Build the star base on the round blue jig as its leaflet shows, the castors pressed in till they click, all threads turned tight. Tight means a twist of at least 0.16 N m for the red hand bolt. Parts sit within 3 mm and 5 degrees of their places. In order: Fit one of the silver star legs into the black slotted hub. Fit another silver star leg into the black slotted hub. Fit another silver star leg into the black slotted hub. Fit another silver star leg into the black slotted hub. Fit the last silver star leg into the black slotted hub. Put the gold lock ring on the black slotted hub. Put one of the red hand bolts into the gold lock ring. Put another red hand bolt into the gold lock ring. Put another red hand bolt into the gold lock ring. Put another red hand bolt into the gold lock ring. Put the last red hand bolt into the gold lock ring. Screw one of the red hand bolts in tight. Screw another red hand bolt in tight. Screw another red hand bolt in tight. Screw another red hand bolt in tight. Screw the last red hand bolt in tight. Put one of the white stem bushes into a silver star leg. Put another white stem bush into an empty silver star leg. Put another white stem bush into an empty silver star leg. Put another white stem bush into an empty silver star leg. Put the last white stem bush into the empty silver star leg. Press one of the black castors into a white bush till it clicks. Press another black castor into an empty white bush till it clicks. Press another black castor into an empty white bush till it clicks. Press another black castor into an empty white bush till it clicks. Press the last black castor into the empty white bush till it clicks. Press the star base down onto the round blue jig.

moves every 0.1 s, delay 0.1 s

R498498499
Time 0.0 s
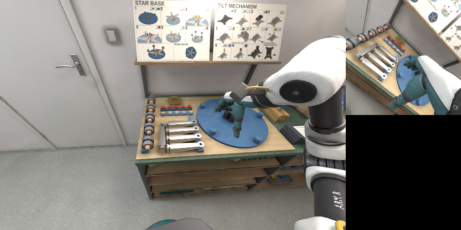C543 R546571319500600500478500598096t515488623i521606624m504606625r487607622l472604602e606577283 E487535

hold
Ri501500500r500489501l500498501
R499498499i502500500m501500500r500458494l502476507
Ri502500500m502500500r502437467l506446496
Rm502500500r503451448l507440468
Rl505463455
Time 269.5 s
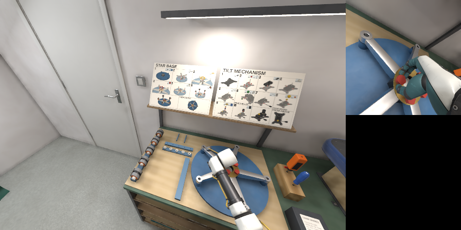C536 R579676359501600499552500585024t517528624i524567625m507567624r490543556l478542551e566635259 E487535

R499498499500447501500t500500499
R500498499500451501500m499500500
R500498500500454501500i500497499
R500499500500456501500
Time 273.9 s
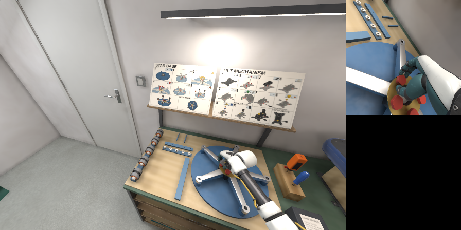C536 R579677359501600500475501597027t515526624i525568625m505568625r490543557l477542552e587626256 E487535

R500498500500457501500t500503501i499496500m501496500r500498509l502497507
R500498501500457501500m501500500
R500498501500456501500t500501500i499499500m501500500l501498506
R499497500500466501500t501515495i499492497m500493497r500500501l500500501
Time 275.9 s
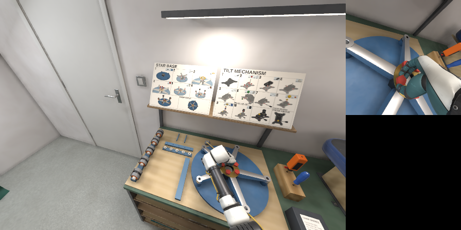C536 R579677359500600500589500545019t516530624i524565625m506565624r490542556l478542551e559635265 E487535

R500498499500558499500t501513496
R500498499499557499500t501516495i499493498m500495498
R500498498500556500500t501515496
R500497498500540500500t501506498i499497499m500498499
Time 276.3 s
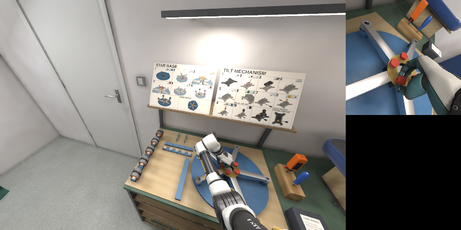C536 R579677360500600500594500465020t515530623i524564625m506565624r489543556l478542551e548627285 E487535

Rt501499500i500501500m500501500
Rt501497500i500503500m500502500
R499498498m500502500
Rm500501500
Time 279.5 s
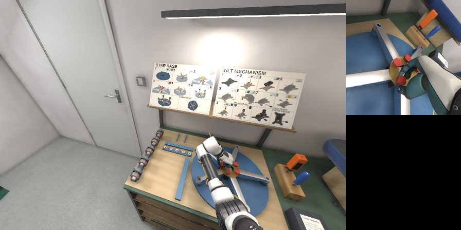C536 R579677360500600500599500485020t515529624i524564625m506564624r490541559l479540553e550630280 E487535

R499498498500541500500t501509498i499496499m500497499r500500499l500500499
R499498498499524500500t500501500i500499500m500499500r500500501l500499501
R499498498500500500500t500498500i500502500m500502500
R499498498500476500500t500497500i500503500m500503500
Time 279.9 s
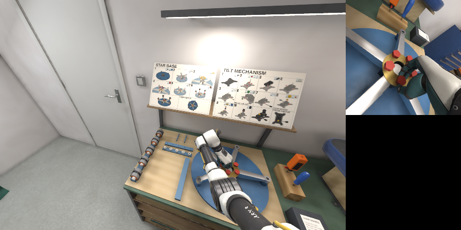C536 R579677359500600500582500443021t515528624i524565625m506565625r490541558l478540553e547620294 E487535

R499498498500459500500
R499498499500452500500
R499499499500451500500t500499500r500499501l501500501
R499499499501451500500i500501500r500500502l501500502
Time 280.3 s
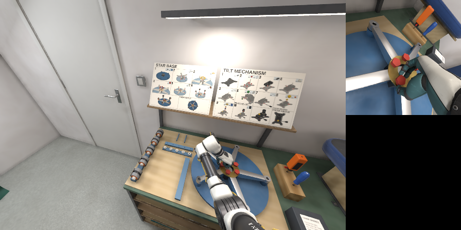C536 R579677359500600500600500495027t515526624i524568625m506568625r490541558l478540553e549629282 E487535

R500498499501451500500r500500502
R500498499500452500500r500500503l500500502
R499498499500451500500m501501500r500499504
R499498499501452500500r500499504l500500502
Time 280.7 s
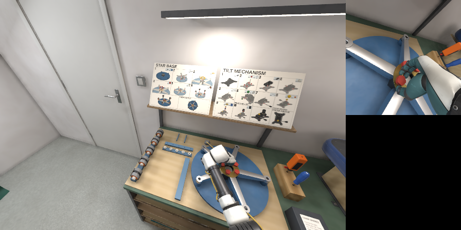C536 R579677359500600499580500560028t515525624i524568625m506568625r490541562l478540556e558635266 E487535

R500498499501452500500t500502500i500499500m500501501r500500504l501499504
R500499500500451500500t502520495i499491498m500493498r500501500l501500502
R499499500500458500500t505539483i497480493m499482492r500501498l500500499
R499498500500477501500t507546473i496474489m499477488r500500497l500500497
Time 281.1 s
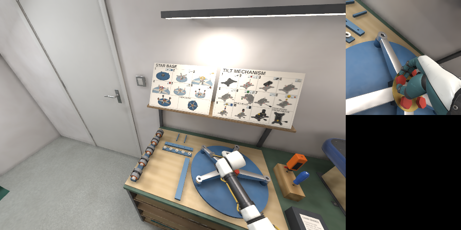C536 R579677359501600500525500597020t516531623i524566625m506566624r490541565l479539559e574632256 E487535

R499498501500500501500t504538480i497479492m500482491r500500497l501500497
R499498501500524501500t502530486i498483494m500486494r500500497
R499498501500541500500t502525489i499485495m500488495r500500497l501501498
R499498501500549500500t502524490i498487496m500489496r500500497l500500498
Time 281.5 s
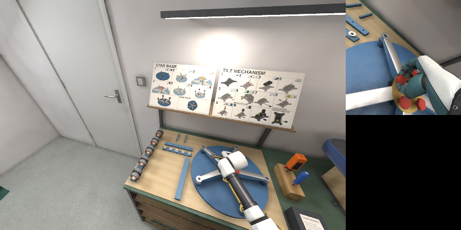C536 R579677359500600500532500595018t515532623i523566625m505565624r490540561l479540555e576631255 E487535

R500498501500550500500t502522491i499488496l500500498
R500498501500550500500t501519493i499490497m501491497r500501497l500500498
R500498501500550499500t501517494i498491497m500492497l500501498
R500498500499550499500t501517494i498492498m500493497
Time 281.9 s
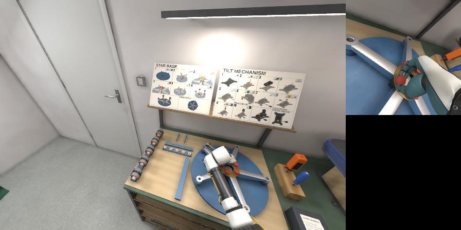C536 R579677360499600500585500553019t515531623i524565625m506565624r491541558l479540552e560635264 E487535

R500498500499550499500r499501499l500501499
R500498499500550499500t503521492i498490497m500491496l500501499
R500498499500549500500m500491497r499501499
R500498498500550500500t504525491i498487496m499488496r500501499
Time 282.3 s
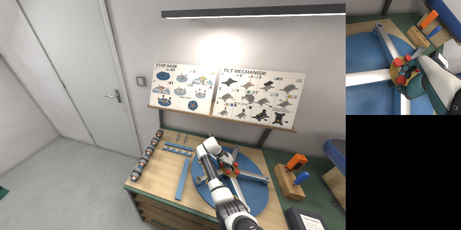C536 R579677360500600501599500486019t514531623i524565625m506565624r490542556l478541551e550630280 E487535

R500497498499542500500t502516495i499492498m500492498
R500497498499524500500t501503500i500499500m500499500r500500501
R499498497t501498500i500503500m500502500r500499501
Rm500502499
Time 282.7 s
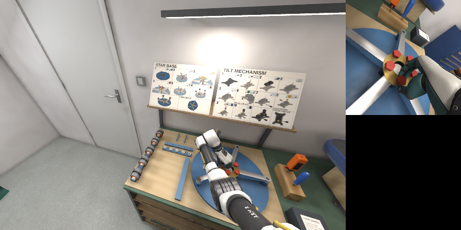C536 R579677359500600500582500443021t512529624i524565625m506566625r490542556l478542551e547620294 E487535

R499498498
Rm500499500
Ri500499500m500499500
hold
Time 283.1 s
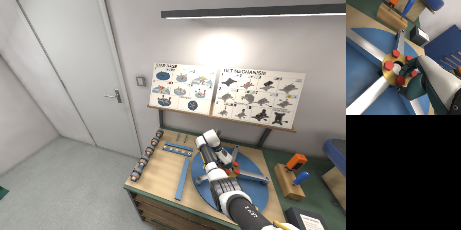C536 R579677359500600500582500443024t514528623i524567625m506567624r490542557l478542551e547620295 E487535

R500498500500495499500
R500498500500487499500
R499498499500473500500
R499498499500459501500t501501499
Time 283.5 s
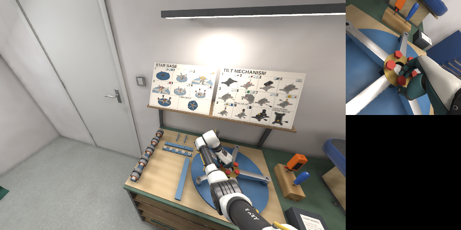C536 R579677360500600500588499453024t513528623i524566625m506567624r490542557l478542551e547621293 E487535

R499499498501451500500
R500498498501448500500
R500498498500448500500t500502500
R500498499500448500500
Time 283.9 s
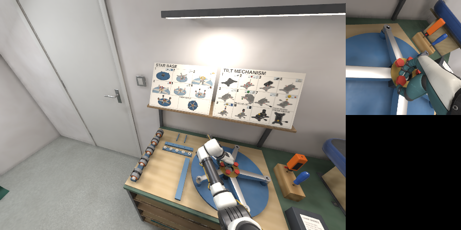C536 R579677360500600500598500520024t515528623i524566625m506567624r490542557l478542551e551632276 E487535

R499499499501448500500
R500499499501448500500
R500499499501449500500
R500499500500449500500t499502500
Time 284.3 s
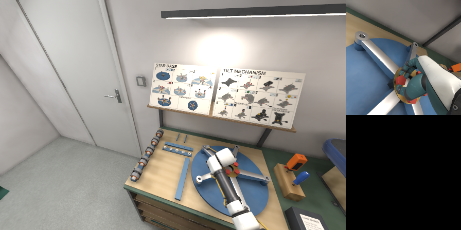C536 R579677360500600500560500580023t515528623i524567625m506565624r490542557l478542551e564635261 E487535

R499499501500449500500
R499498501500450501500t498502499
R500498500500452501500
R500498500500455501500t499502499
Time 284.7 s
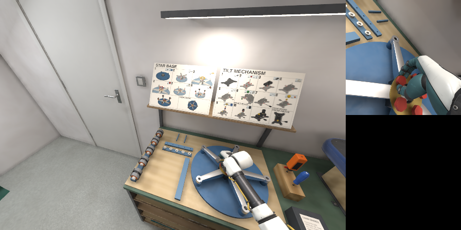C536 R579677360501600500493500600024t514528623i524566625m506567624r490542557l478542551e582629255 E487535

R500498500500457501500
R499498501499457501500
R500498501499459501500
R499497501500472501500m500499500
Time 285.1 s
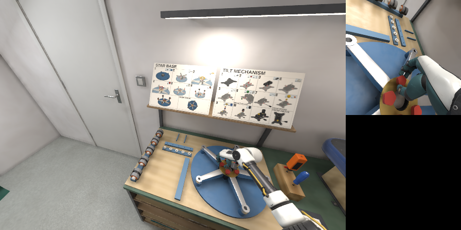C536 R579677360501600500437501577023t514528623i524566625m506567624r490542557l478542551e592620262 E487535

hold
R498498500
R498498500500500501500t501498501i499497501m500498501r500499509l501497509
Rt501497501
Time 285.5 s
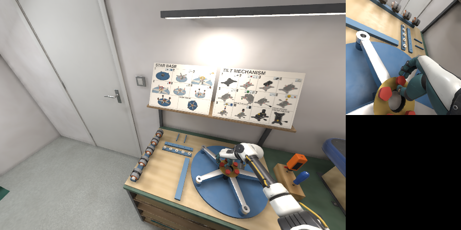C536 R579677360501600500424500565024t514527623i524566625m506566624r490541557l478541551e592618267 E487535

Ri500496500m500497501l500499507
Ri500494500m500496501
Ri500497500m500495500
Rt501506499i499498499m500498499
Rt502522494i498491496m500492495r500500498l500500498
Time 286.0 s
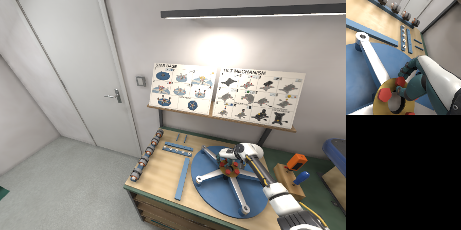C536 R579676360500600500424499565023t514524624i524562626m506562626r490541566l479539560e592618267 E487535

Rt504536487i497483493m499485492r500500497l501500497
R500498499500502500500t505539483i497480492m499481491r500500497
R500498499500515499500t505539482i497479491m499481490r500500497l501501497
R500499499500531499500i497478491m499480490r500500497
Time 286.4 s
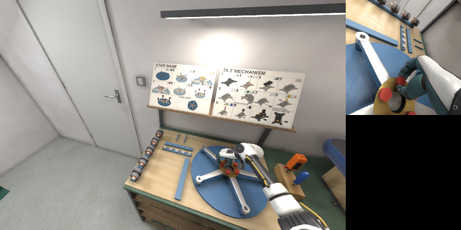C536 R579677360500600500426500567019t514528624i524562625m506562625r490541563l479539557e592618267 E487535

R499499499500540500500r500500497l500500498
R499499499500542500500t508538483i494480492r500500497l500500498
R499498500500531500500
Rt513536484m500479490r500501497l500501498
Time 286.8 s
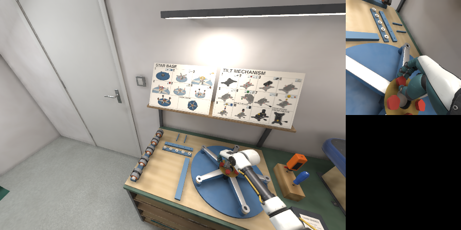C536 R579677360500600500470500596016t508530623i525560625m504562625r490540559l479540554e590623258 E487535

hold
R501498500500501499500t514537483i497479491m503480490l500501498
hold
Rm505483491r499501499l500501499
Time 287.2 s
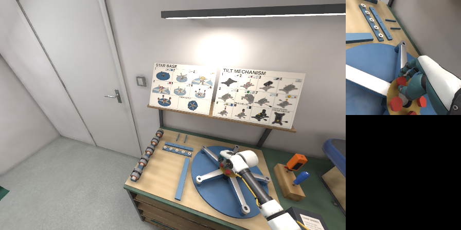C536 R579677360500600500477500597016t510529623i525560625m501560625r490541557l478541552e588625256 E487535

Rt508526491i496486495m502488494
Rt501506499i498497499m499496499r500500501
Rt498499500i499501500m497500500r501499501l500499501
Rt499497500i499504500m499503500
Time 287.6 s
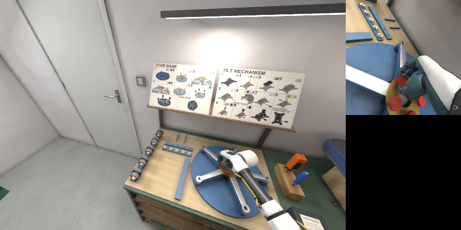C536 R579676360500600500477500597018t511528624i526561625m503561625r490542557l478542551e588625256 E487535

Rt500495500i500507500m498506500r500500501
Rt503496500i499507500m501507500r500499502l500500502
Rt504498501i498505500m503505500r500499506l501499506
Rt504501501i498501500l501499505
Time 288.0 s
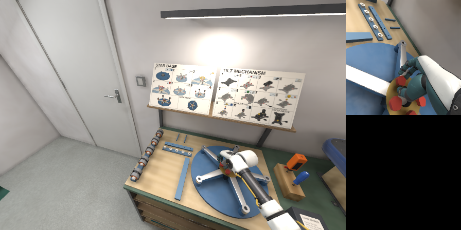C536 R579677360500600500477500597030t512523624i526569626m502568625r491541559l478541553e588625256 E487535

Rm503500500l500500503
Rr499500502l500500502
Rm501500500r499500502
Rr500500502l501499502
Rr500500502
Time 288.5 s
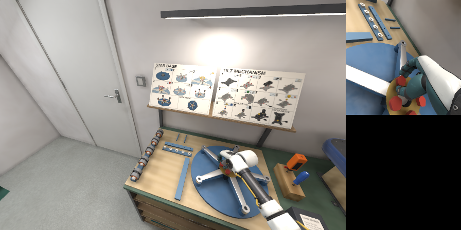C536 R579676360500600500477500597029t515525625i524569625m506569625r490540565l478540559e588625256 E487535

hold
R499499499500495500500
R499499498500488500500
R499498498500480500500
R499498500500474500500
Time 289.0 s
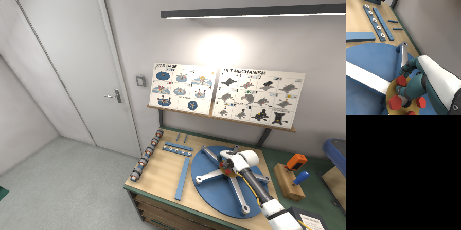C536 R579677359500600500470500595029t515525625i524569625m506569625r490540566l479539560e589624257 E487535

R499498501500479500500
hold
R499498499500497500500
Rt500503500i500497500m500498500
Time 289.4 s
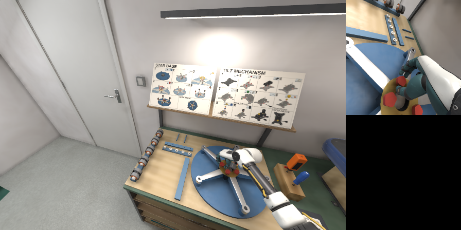C536 R579677360500600500446500584029t515525625i524569625m506569625r490540566l479539560e592620261 E487535

R499498499500500500500t500506500i500495500m500495500
Rt500506500i500494500
Rt500501500i500494500m500495500
Rt501505498i499498499m500498499
